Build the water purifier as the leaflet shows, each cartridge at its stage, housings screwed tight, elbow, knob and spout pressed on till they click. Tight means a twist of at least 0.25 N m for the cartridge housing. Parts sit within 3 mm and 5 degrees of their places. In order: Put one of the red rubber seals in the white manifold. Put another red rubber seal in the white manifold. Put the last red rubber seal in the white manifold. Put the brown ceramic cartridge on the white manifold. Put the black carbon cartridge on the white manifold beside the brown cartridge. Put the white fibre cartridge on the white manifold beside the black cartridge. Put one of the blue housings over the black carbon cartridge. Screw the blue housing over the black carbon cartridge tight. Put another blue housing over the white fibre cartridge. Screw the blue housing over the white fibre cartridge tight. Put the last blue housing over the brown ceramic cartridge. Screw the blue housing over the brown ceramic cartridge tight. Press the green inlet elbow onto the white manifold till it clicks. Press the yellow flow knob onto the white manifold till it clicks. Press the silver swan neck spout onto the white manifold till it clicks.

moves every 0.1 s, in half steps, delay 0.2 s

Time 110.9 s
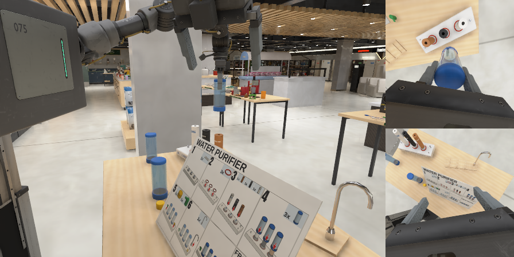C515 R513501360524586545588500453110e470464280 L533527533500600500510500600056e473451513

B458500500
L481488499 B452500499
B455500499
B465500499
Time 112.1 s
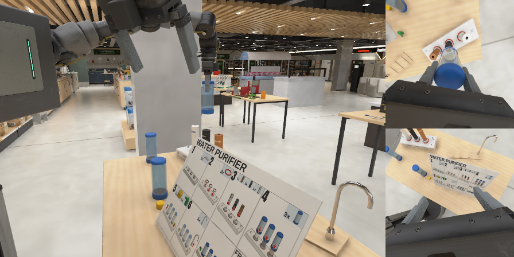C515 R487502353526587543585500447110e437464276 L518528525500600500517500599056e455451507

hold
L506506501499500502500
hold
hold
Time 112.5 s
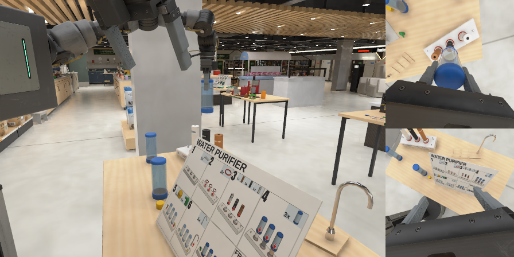C515 R485501353527586542584500447110e437464276 L517528525500600500517500599056e455451508

hold
hold
hold
hold
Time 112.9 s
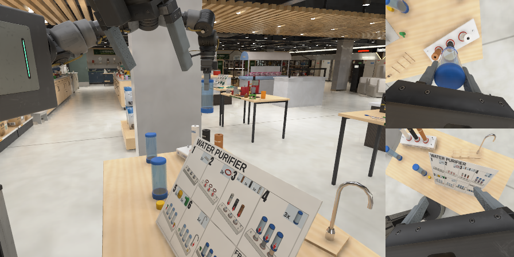C515 R485501352527586543584500446110e437464276 L517527524500600500517500599056e455451507

B503500507
B510500523
L497498501 B517501539
R507502507 L503504507 B519501545
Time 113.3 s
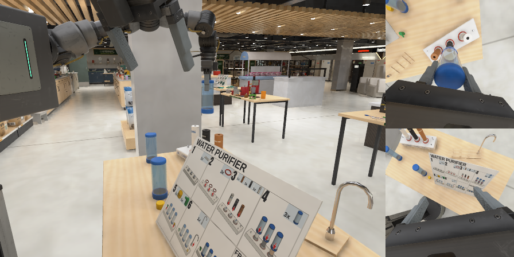C515 R486501353527586543585500447110e438464276 L517528525500600500517500599056e455451508

B516501539
B509500521
hold
R485494483 L491486485
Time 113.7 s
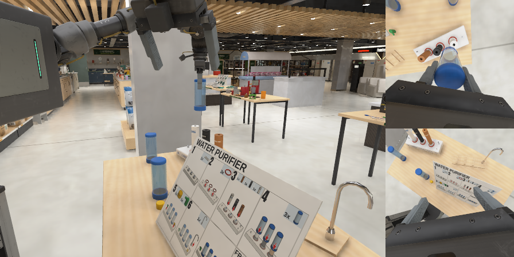C515 R498502369521587545590500457110e458464286 L509528543500600499505501600056e449451518

hold
hold
hold
hold
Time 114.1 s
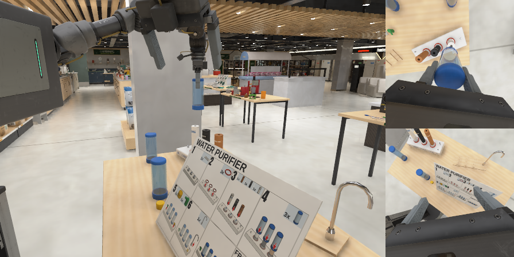C515 R497501368522586546591500458110e460463287 L507527543500600500504500600056e448451519

hold
hold
hold
hold
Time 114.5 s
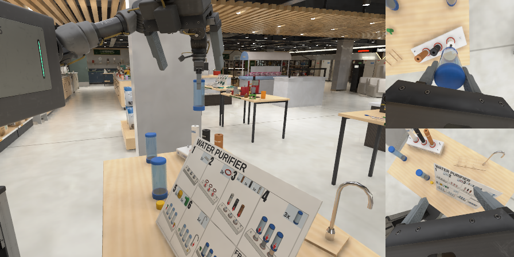C515 R499501370521587545591500458110e460464287 L508528545500600499504501600056e449451519

B502500503
B507500516
B514500534
R503502505 L499502504 B519501546
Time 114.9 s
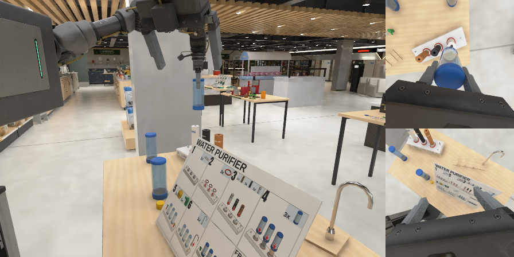C515 R498501369521586546591500458110e461464287 L507527544500600500504500600056e449451519

B518501543
L500502506 B512500529
hold
R490494487 L494490489
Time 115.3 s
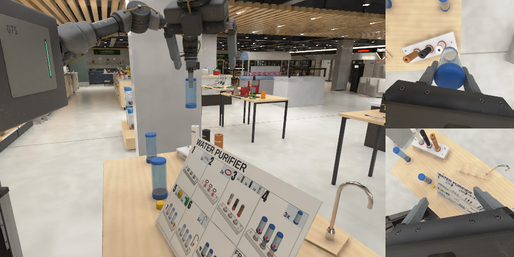C515 R508502385516586548595500469110e479464299 L497528560500600500493500600056e441451529

L495488486
hold
hold
hold
